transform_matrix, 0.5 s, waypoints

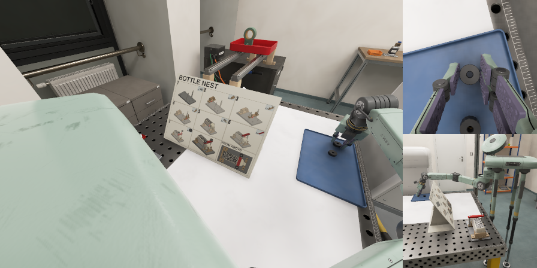R 975 63 35, 45 4 -89, 9 -100 0, 29. Base. Head 52 41. Camera 208 66 492, 46 59 -66, 79 -62 0
matrix: 0.887 0.087 0.454 0.975 0.078 -0.996 0.039 0.063 0.455 0.001 -0.890 0.035; gripper: 0.029
base: 0.000 0.000 0.000
head: 0.908 0.724

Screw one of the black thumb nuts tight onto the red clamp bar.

matrix: 0.887 0.087 0.454 0.975 0.078 -0.996 0.039 0.063 0.456 0.001 -0.890 0.071; gripper: 0.020
